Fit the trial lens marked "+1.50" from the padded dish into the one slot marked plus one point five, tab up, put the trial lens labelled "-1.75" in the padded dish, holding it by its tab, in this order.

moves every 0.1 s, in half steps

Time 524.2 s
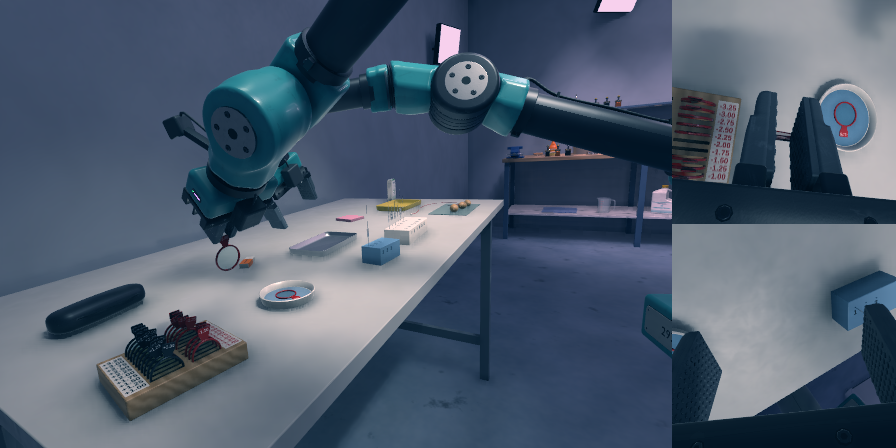C511 R480529433527590533556457571094 L457522368453568556568487572013

R500500500502500500500 L442518423476502496500
L453522435480500496500
L472532459488498497500
L488532481494498499500
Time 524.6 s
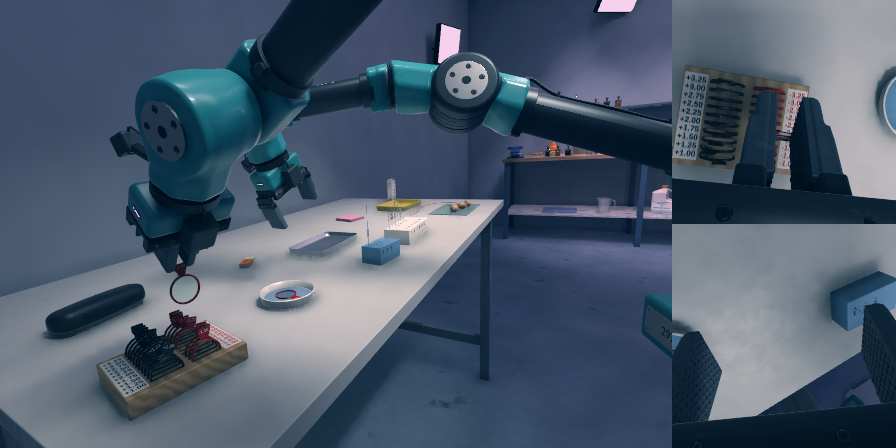C511 R480529433527590534556457571094 L449528356455576548568494573013

L498518496
hold
hold
L500516498
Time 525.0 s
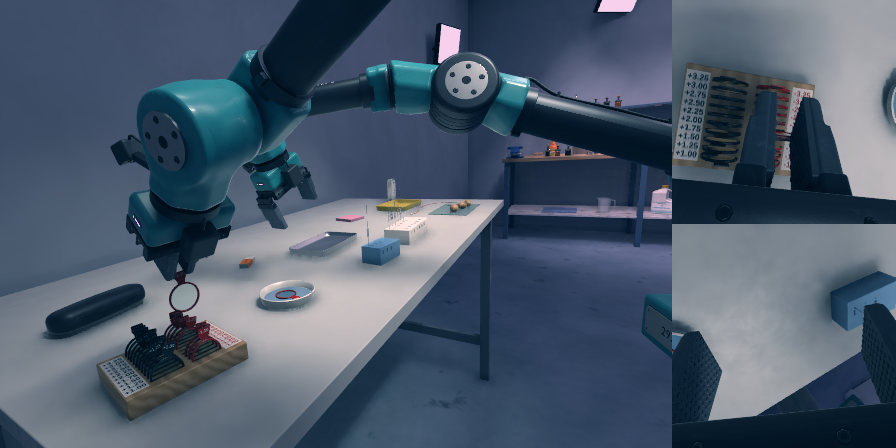C511 R480529433527590534556456571094 L449530356454575547568495573013

L502532496500502500500
L502544496
L500542500
L500536500
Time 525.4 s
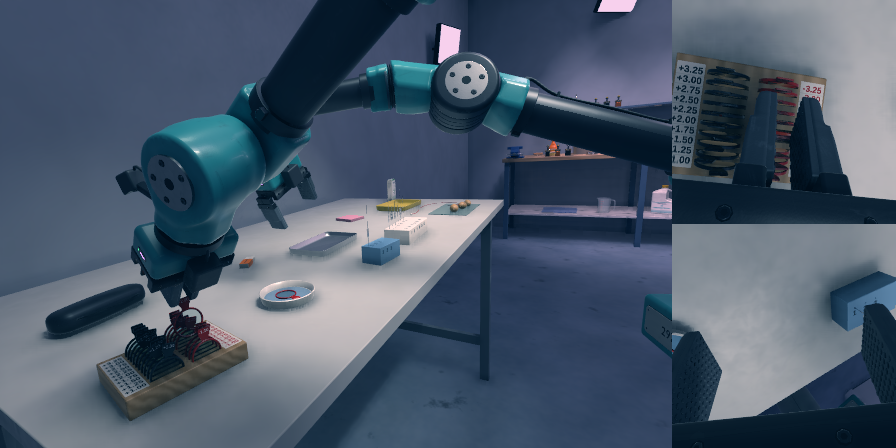C511 R480529433527590534556456571094 L449539355455576548568495573013

L500522500
L500516500
L502512500
L502506500
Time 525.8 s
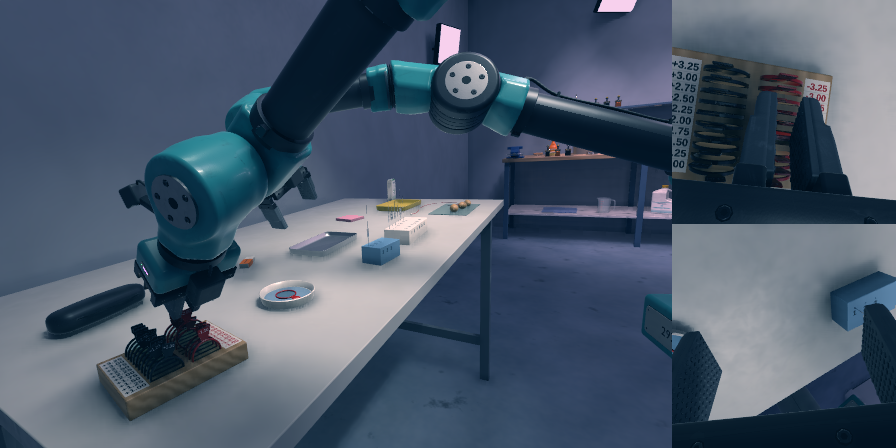C511 R480529433527590534556456571094 L450542355455575548568495573013

hold
hold
hold
L500510500498500502500
L500518500
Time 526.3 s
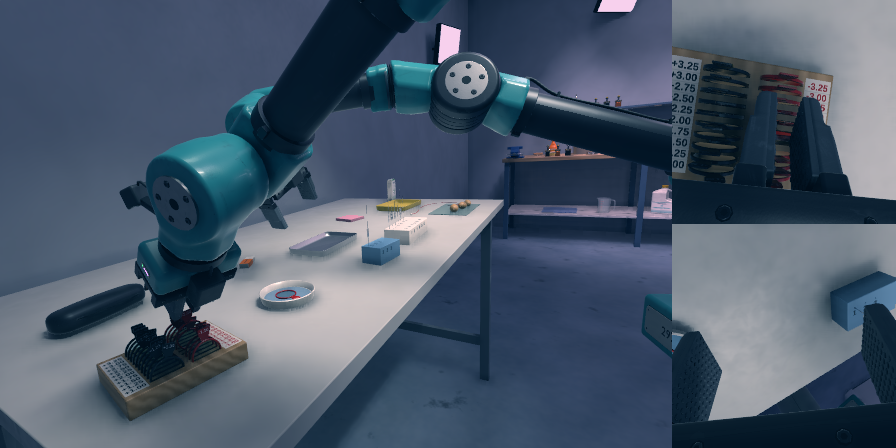C511 R480529433527590534556456571094 L449543355455576547568496573013

L500518502498500502500
L500512500
L500508500500500502500
L500502500
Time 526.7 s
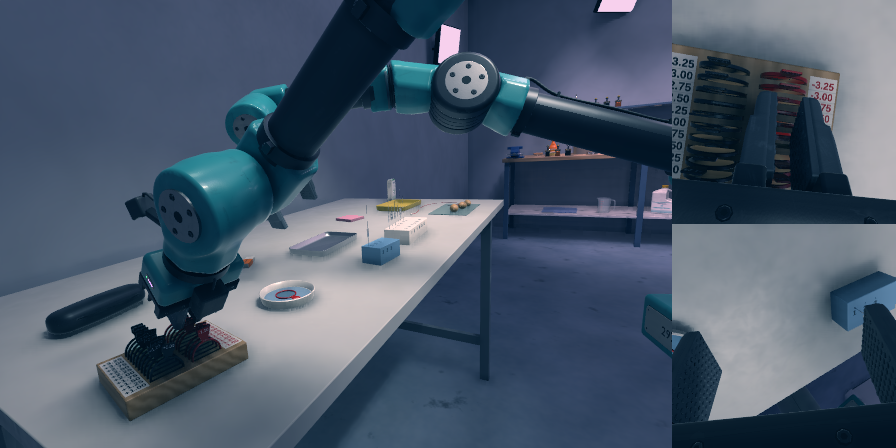C511 R480529433527590534556456571094 L450545355454575547568497573013

hold
hold
L500500500500500500510
L500500500500500500509
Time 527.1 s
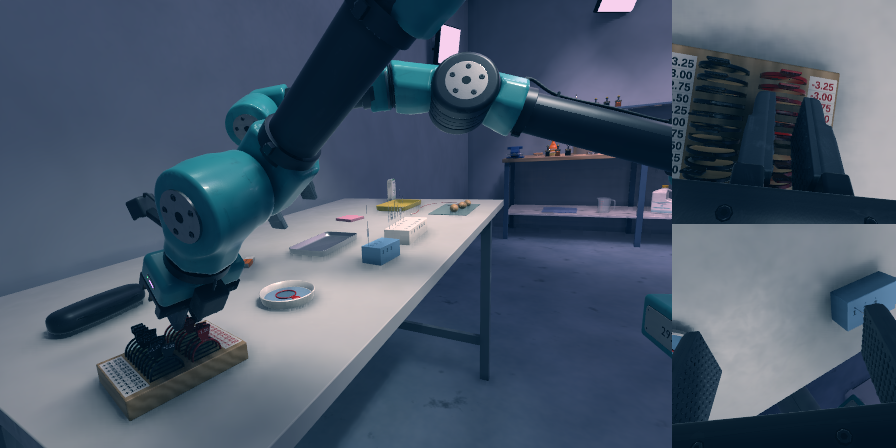C511 R480529433527590534556456571094 L450546355454575547568497573019

hold
hold
L500494500
L500482500
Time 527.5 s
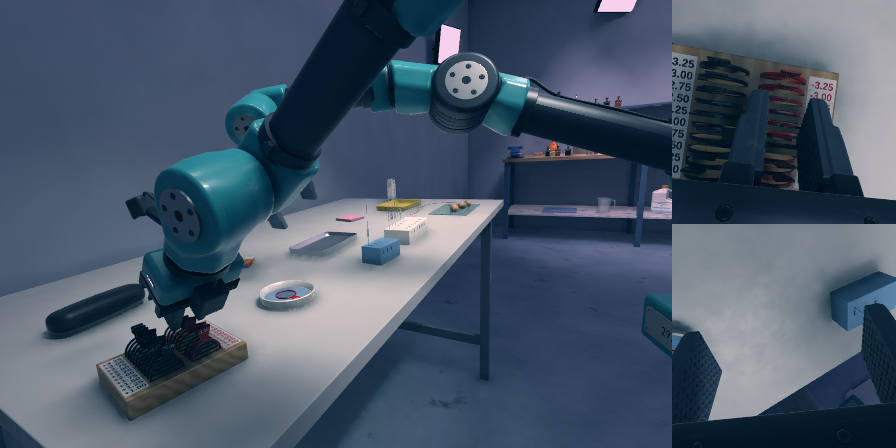C511 R480529433527590534556456571094 L450545355454575546568497573022

L500464498
L502450496
L511436489500500500540
L525422476500500500540
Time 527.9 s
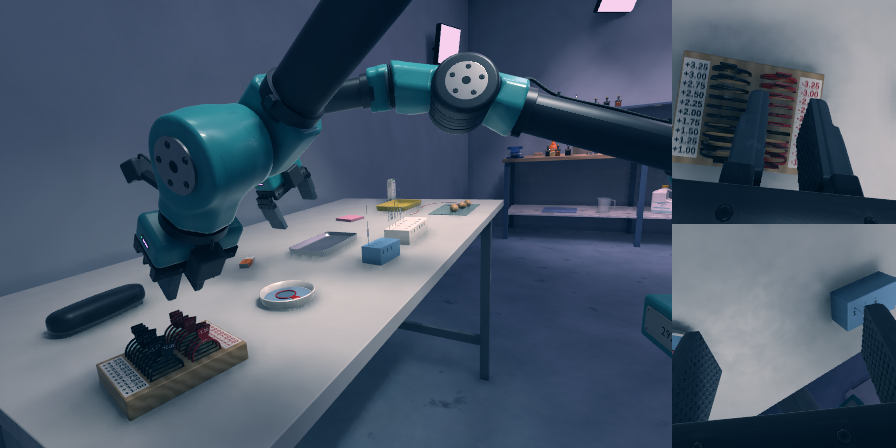C511 R480529433527590534556456571094 L451533353453575546568497573027

L532420467500500500540
L534428465498500500540
L525454476498500500540
L511478489500500500540
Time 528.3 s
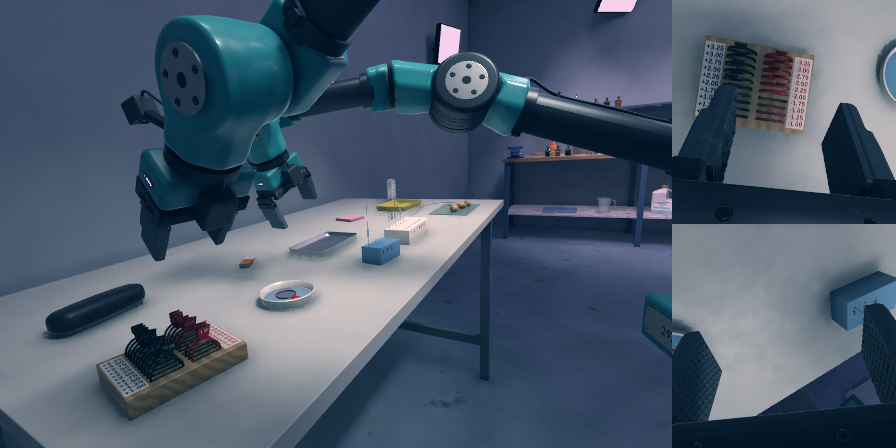C511 R480529433527590534556456571094 L457519347453575546568498573063

L502496498500500498536
L500500500500500500500
hold
hold
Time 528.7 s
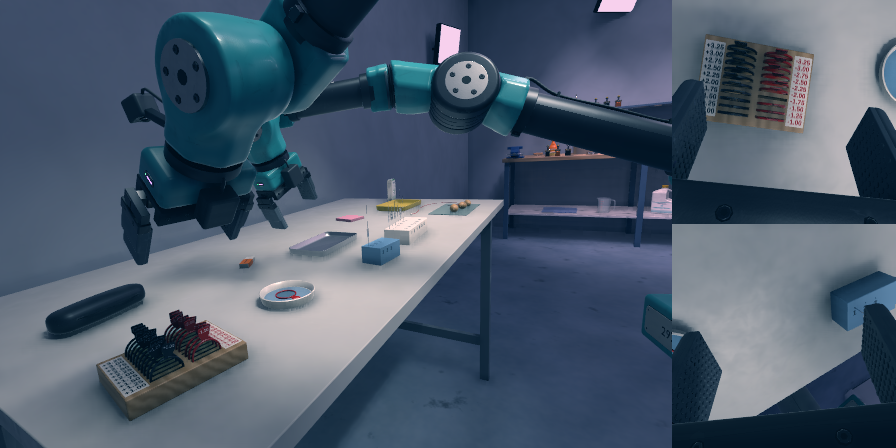C511 R480529433527590534556456571094 L458519347453575546568498573094

hold
hold
hold
hold
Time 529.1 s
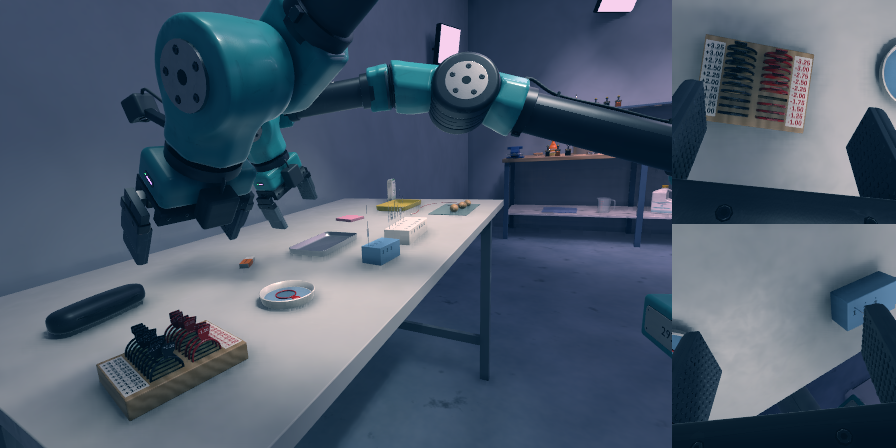C511 R480529433527590534556456571094 L458519347453575546568498573094

hold
hold
hold
hold
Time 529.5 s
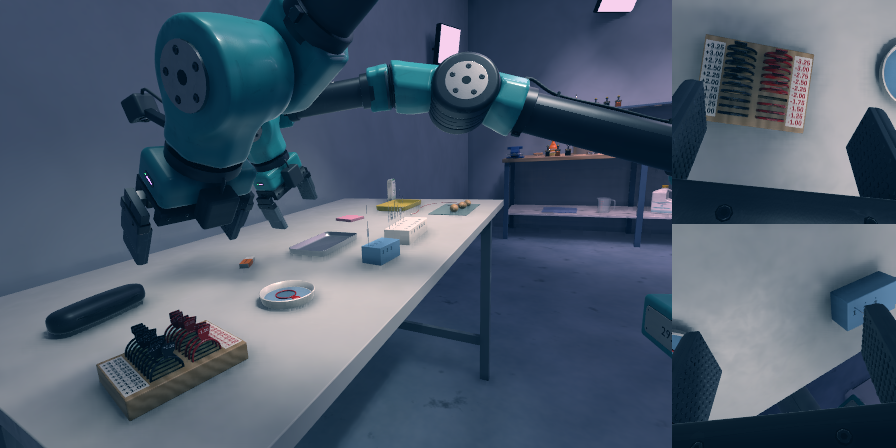C511 R480529433527590534556456571094 L458519347453575546568498573094

done
